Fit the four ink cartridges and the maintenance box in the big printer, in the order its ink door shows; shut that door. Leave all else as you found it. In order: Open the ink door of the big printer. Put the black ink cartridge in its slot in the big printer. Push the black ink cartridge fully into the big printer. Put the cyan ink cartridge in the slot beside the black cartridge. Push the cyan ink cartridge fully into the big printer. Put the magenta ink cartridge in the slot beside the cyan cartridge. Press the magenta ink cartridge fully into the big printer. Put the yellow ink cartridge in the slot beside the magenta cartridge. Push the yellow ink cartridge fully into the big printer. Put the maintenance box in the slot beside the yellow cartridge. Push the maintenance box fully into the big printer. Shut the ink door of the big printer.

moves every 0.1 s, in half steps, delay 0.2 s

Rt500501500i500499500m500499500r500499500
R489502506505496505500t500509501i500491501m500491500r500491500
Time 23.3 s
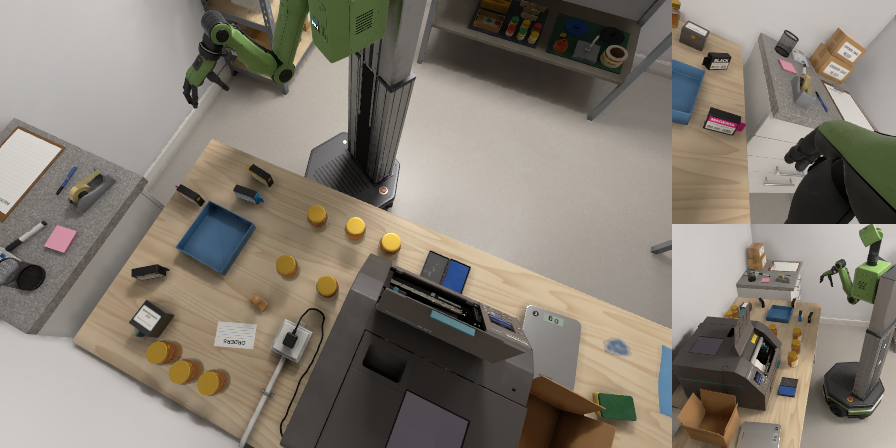C569 R390730452500600500417500444096t515488623i521606624m504606625r487607622e442741492

R473506515514488511500t500511501i500487501m500488500r500488500
R455510524524480515500t500515501i500486501m500488500r500488500
R441512531533476517500t500513500i500488500m500488500r500488500
R433512540538474516500t500512500i500489500m500488500r500488500
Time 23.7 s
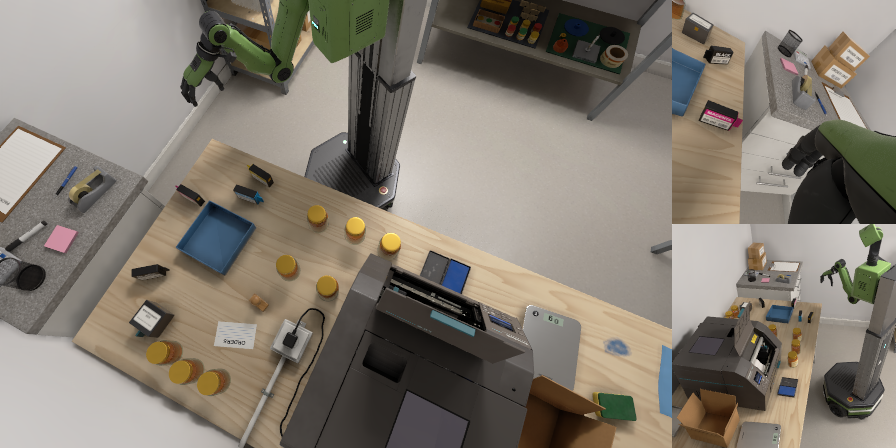C569 R386731454494600507421500439083t515497624i521594625m504596625r488597622e441741493

R430508543540472516500t500513500i500489500m500488500r500488500
R429506549540472514500t500512500i500488500m500488500r500488500
R428502553540474512500t500510500i500488500m500488500r500488500
R426498557541474510500t500509500i500487500m500488500r500488500
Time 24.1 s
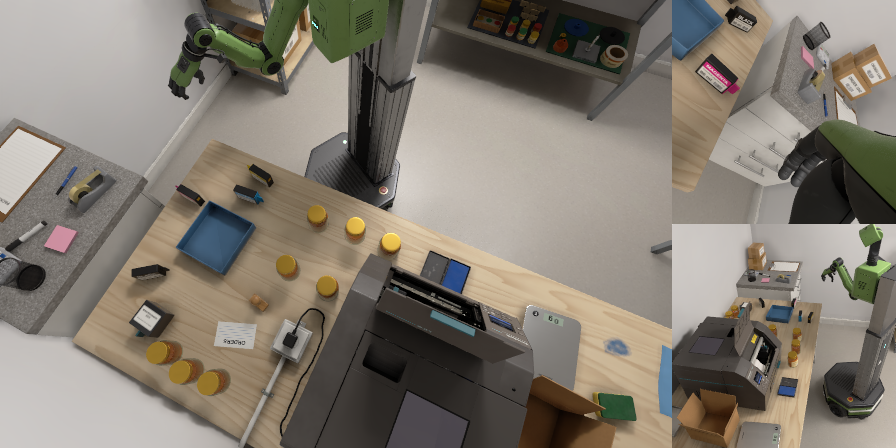C569 R369733465477591535436513424049t515515624i521578626m504580625r488580622e430737501

R425494561541474510500t500509500i500494500m500488500r500489500
R426492563541474508500t500509500i500494500m500495500r500495500
R428488567542474506500t500503500m500496500r500496500
R434486566540476504500t500499500i500498500m500499500
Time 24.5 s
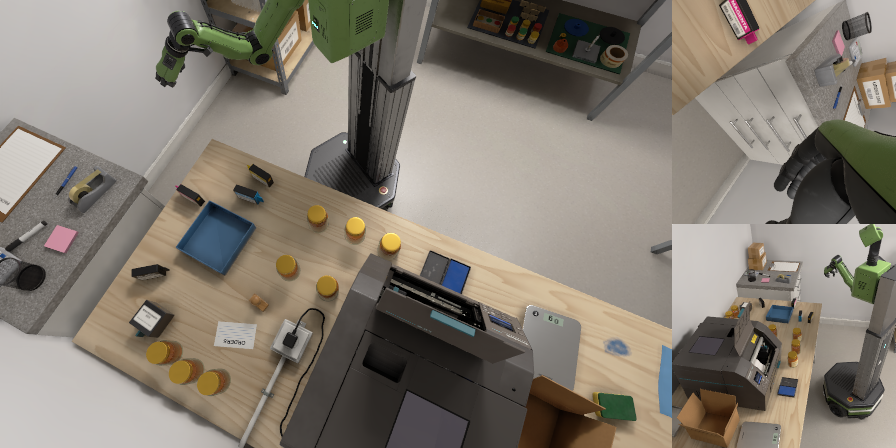C569 R354732477465577553448530420027t515525625i521567626m504567626r488567622e423733506

R443484562534480503500t501507498i500495498m500496499
R453486552528484501500t500501500i500499500m500499500
R465488542522488500500t500507498i500496499m500498499
R478492526514492501500t501510497i500495499m500497499
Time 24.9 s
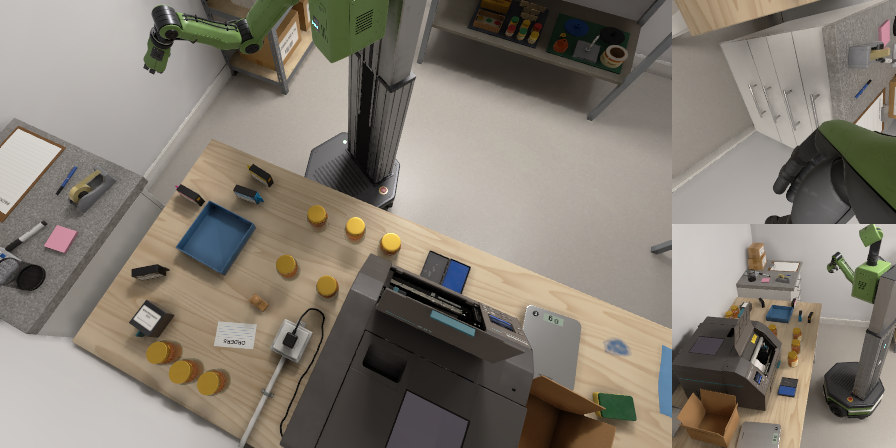C569 R340728491453559565460551424018t515530624i521562625m504564625r488565622e416727513

R491496513t500499500i500502500m500501500
hold
Rt499493502
hold
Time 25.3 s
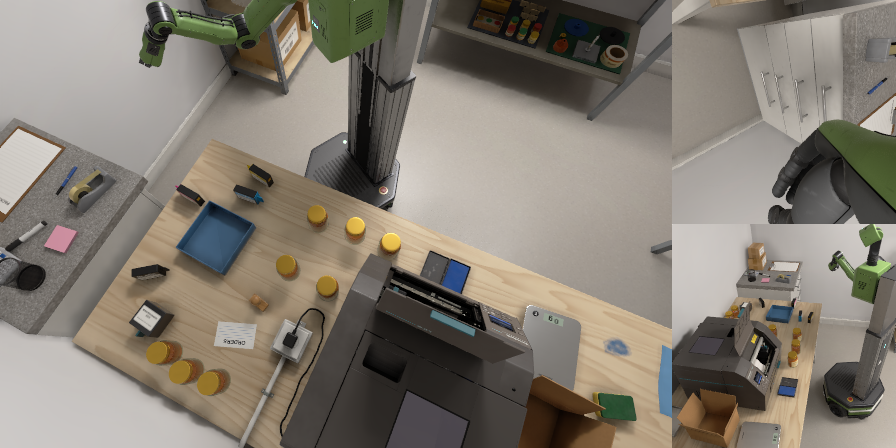C569 R336727496450554568463558427016t515532623i521563625m504564625r488565622e413725516

B497500500
B490500500
B481500500
B471500500
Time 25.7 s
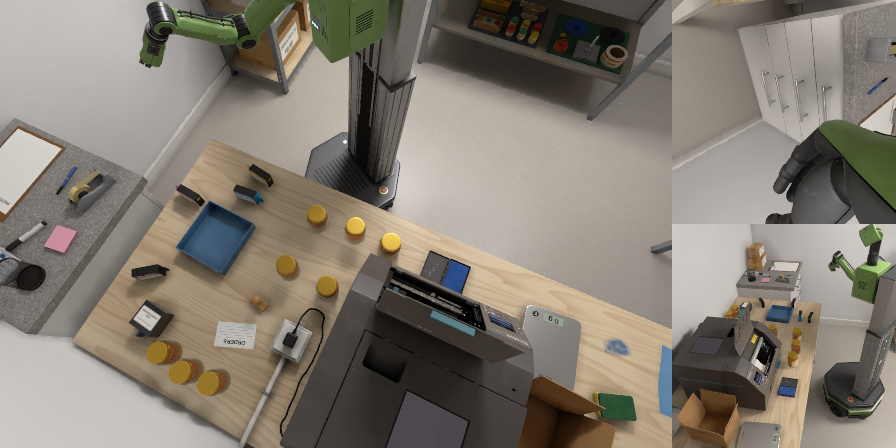C569 R337727497450554568463558427020t515529624i521564625m504564625r488565622e414725517

B462500500
B454500500
B447500499
B441500499
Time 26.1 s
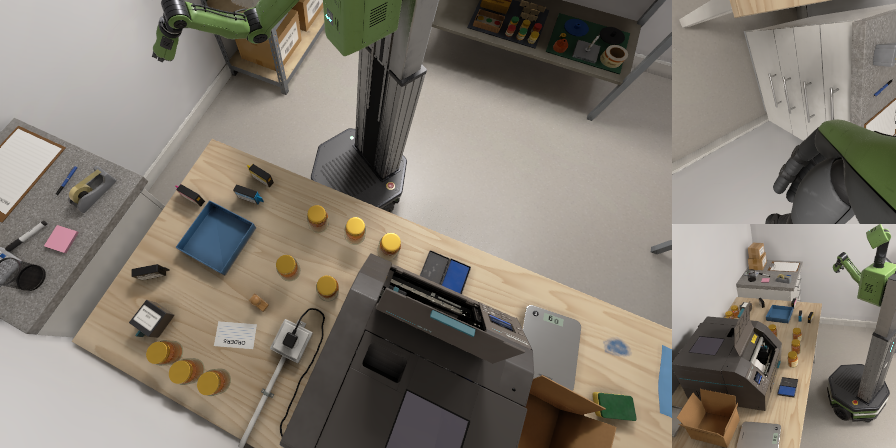C569 R350727506450554568463558427020t515529624i521564625m504564625r488565622e427725526

B436500499
B433500500
B431500500
B431500500
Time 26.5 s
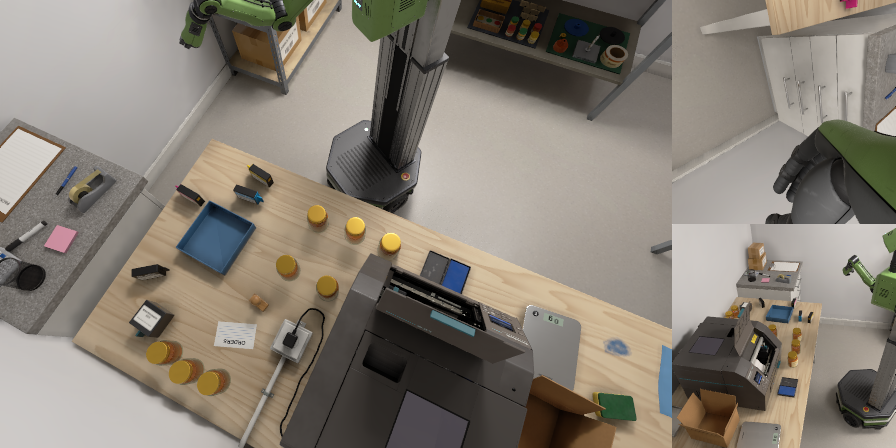C569 R369727519450554568463558427020t515529624i521564625m504564625r488565622e444725537

B432500499
B434500499
B438500500
B443500500
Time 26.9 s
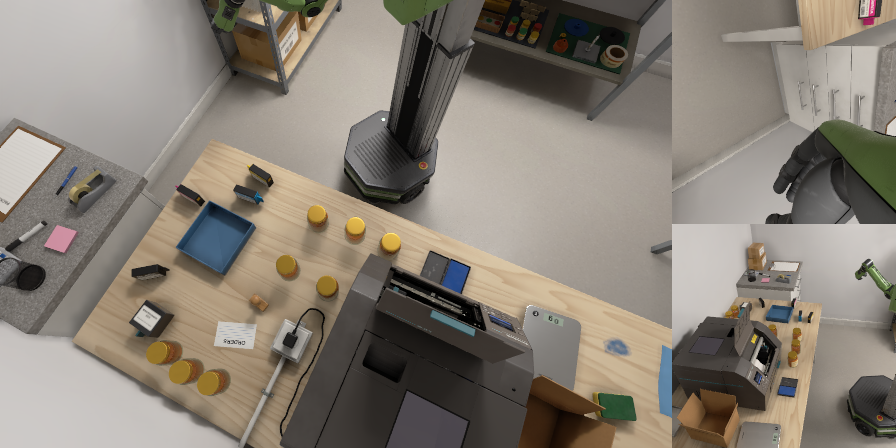C569 R397727538450554568463558427020t515529624i521564625m504564625r488565622e474725558

B449500500
B456500500
B465500500
B474500500
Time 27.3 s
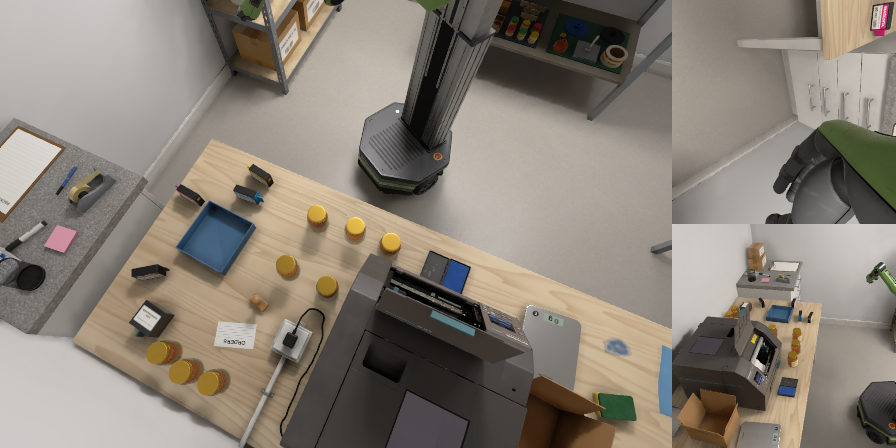C569 R414727550450554568463558427020t515529624i521564625m504564625r488565622e489725568

B483500500
hold
B499500503
B501500510
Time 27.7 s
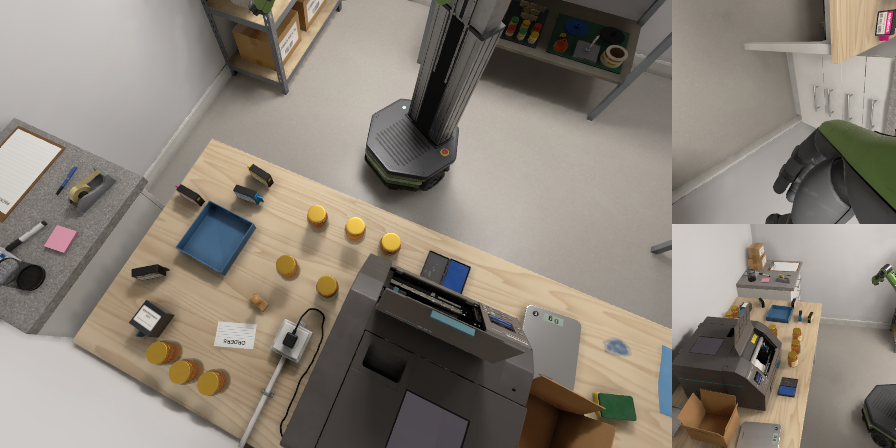C569 R423726555450554568463558427020t515529624i521564625m504564625r488565622e500725575

B500500520
R502498498 B500500529
B500500537
B500500544
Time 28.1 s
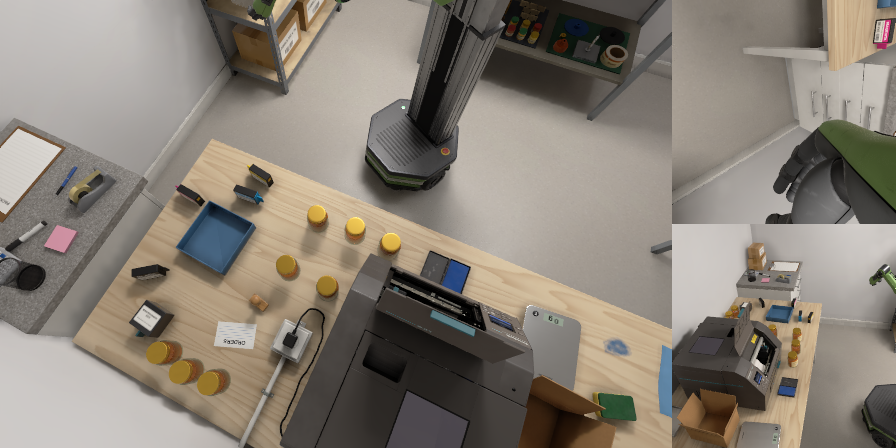C569 R422727548448554566466558426020t515529624i521564625m504564625r488565622e499725572

R498500498 B500500551
B500500558
B500500564
R500500498 B500500569
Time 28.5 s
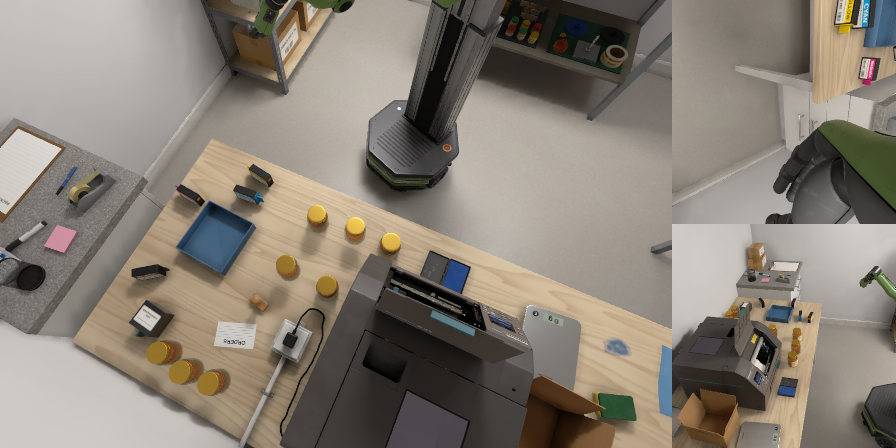C569 R424727520438554557478558421020t515529624i521564625m504564625r488565622e495725555

R500500498 B500500573
B500500576
B500500579
B500500581
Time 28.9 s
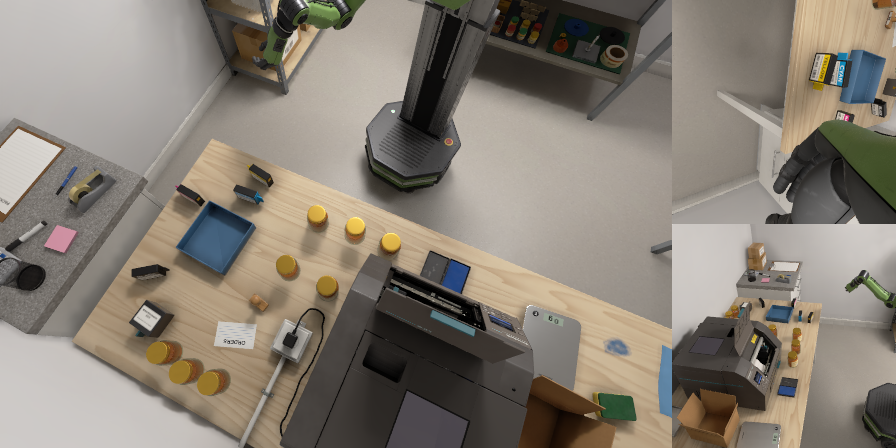C569 R433727483427554542496558418020t515529624i521564625m504564625r488565622e496725533

R502500498500498500500 B500500583
B500500583
B500500583
B500500581
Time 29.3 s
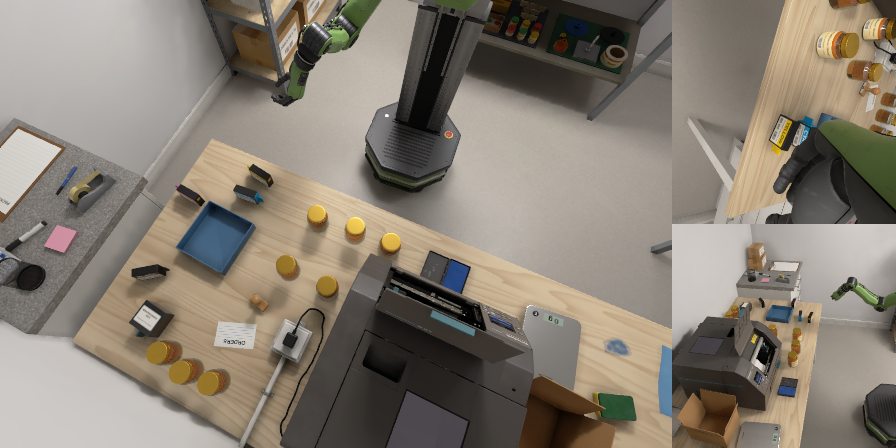C569 R454727444419554522517558420020t515529624i521564625m504564625r488565622e502725508

B500500578
B500500575
B500500571
R500498500500500500500 B500500566
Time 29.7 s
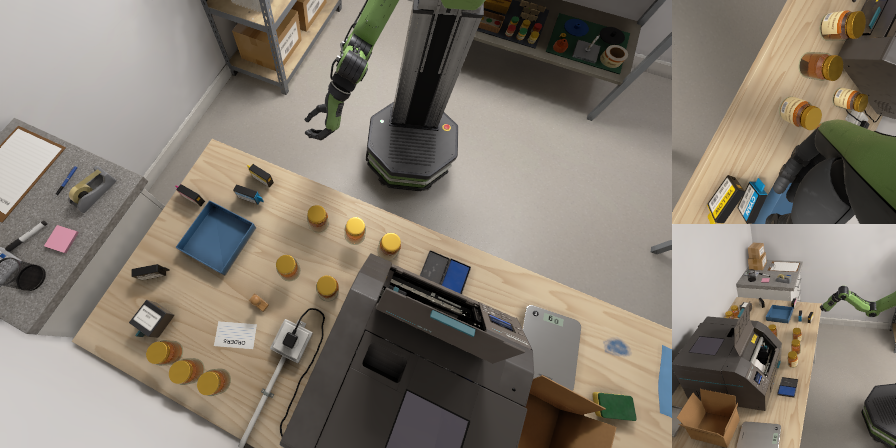C569 R478727417416554504533558425020t515529624i521564625m504564625r488565622e510725492

B500500560
R500500502 B500500553
R500500502 B500500546
B500500539
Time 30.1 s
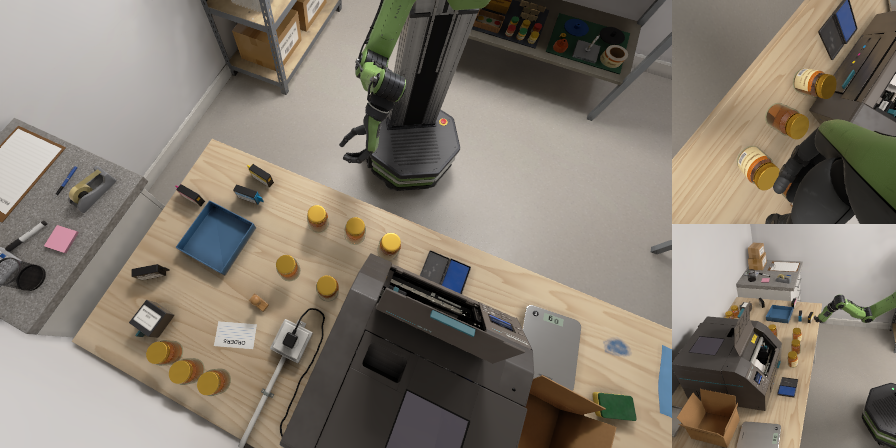C569 R507727394417554487548558434020t515529624i521564625m504564625r488565622e525725473

B500500531
R500500500 B500500523
R498500502 B500500514
R498500502500502500500 B501500507
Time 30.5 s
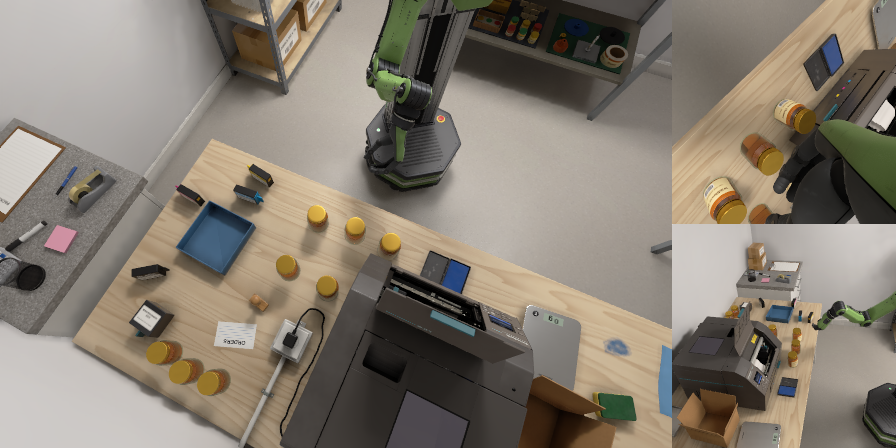C569 R521727387418553479554558438020t515529624i521564625m504564625r488565622e531725467

B507500507
R500500500500500500500 B518500517
B532501530
R506504491 B545502542
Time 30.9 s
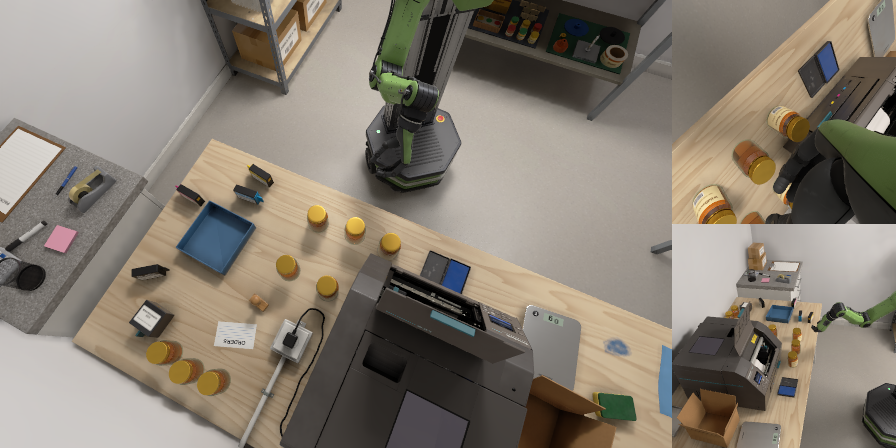C569 R526726384419554477555557440020t515529624i521564625m504564625r488565622e534725464

B554502549
B559503553
R502500500 B561503556
B559503554
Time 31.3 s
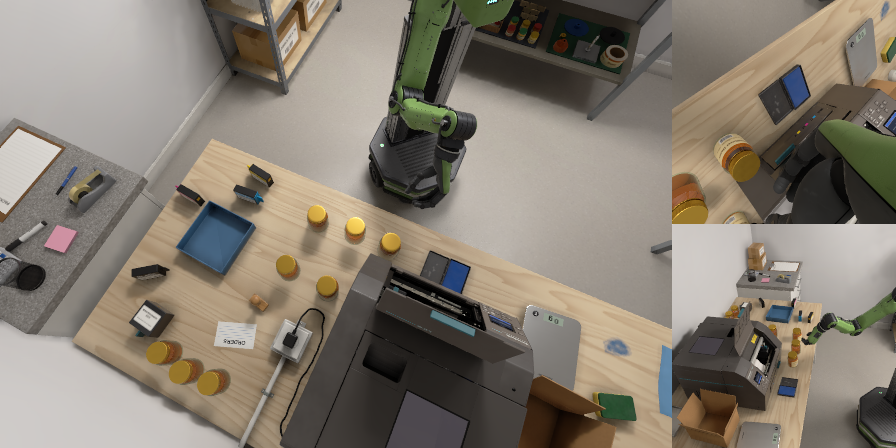C569 R553727356422554467563558448020t515529624i521564625m504564625r488565622e548725440

B553502548
B543502540
B531501529
B518501516
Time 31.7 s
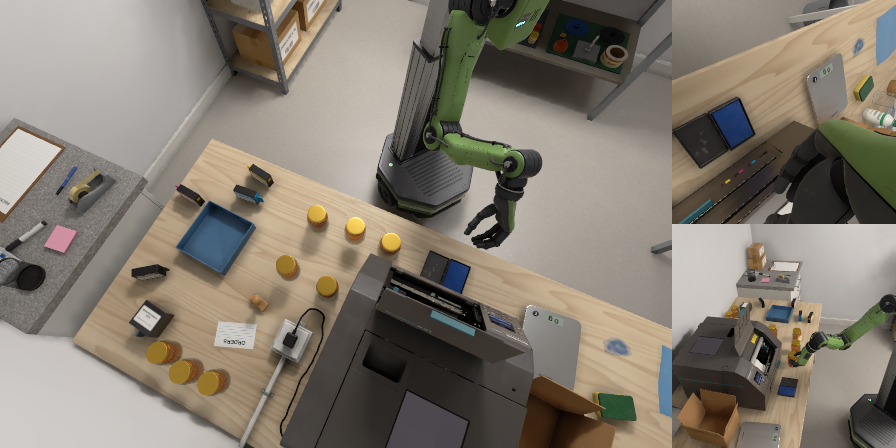C569 R595727326429554454570558459020t515529624i521564625m504564625r488565622e579725405

R493496507
hold
hold
R502498500
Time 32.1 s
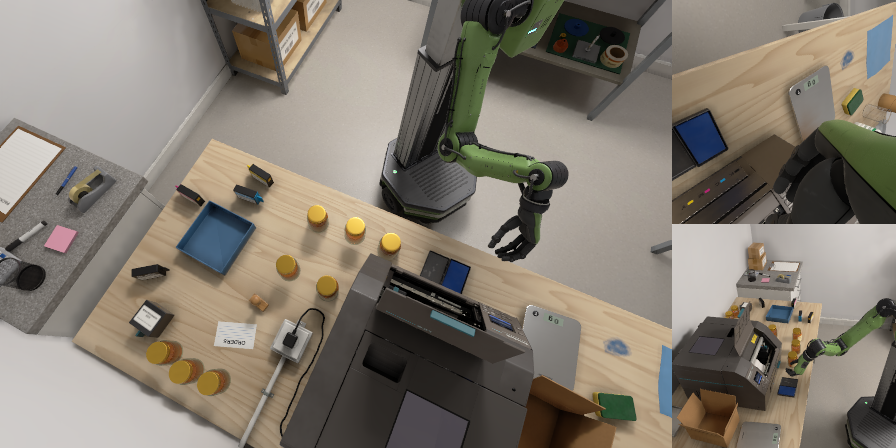C569 R601727322430553452571558461020t515529624i521564625m504564625r488565622e583725400

hold
hold
hold
hold
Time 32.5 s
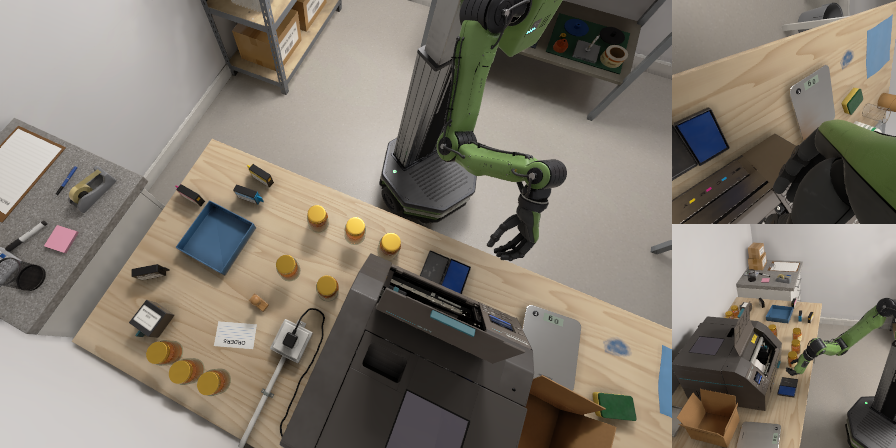C569 R601727322430553452571558461020t515529624i521564625m504564625r488565622e583725400

R482522498500494510500
R462546497502486521500
R444564495504480529500
R435572497506476534500
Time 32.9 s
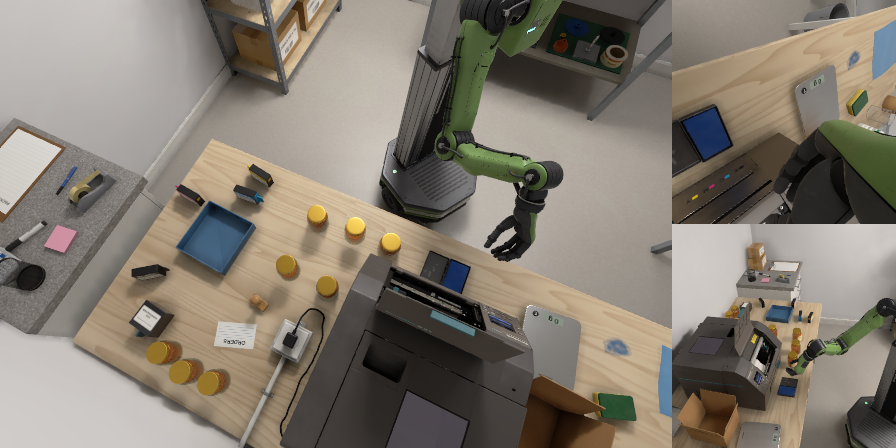C569 R599730322429550450570562463020t515529624i521564625m504564625r488565622e582726401

R430574503507474536500
R429572506507472536500
R429568508507472536500
R429564510509472536500
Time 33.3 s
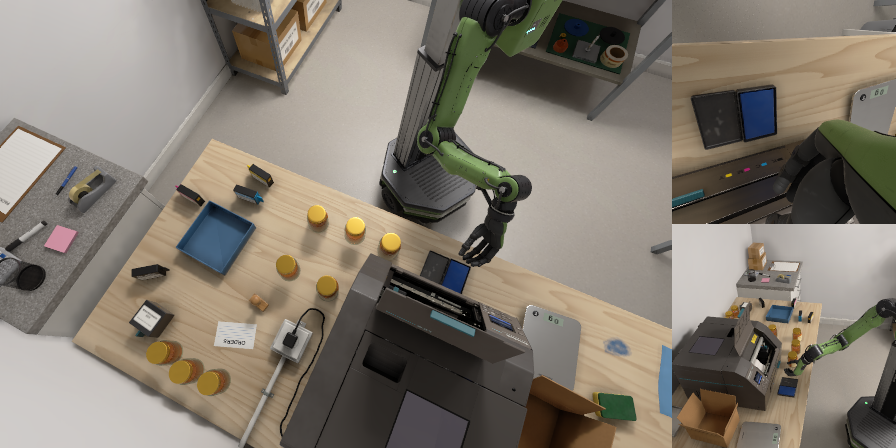C569 R585744321429535439557579478020t515529624i521564625m504564625r488565622e570729408

R430560513509470534500
R432558515509470534500
R435552518510470533500
R439546519510472531500
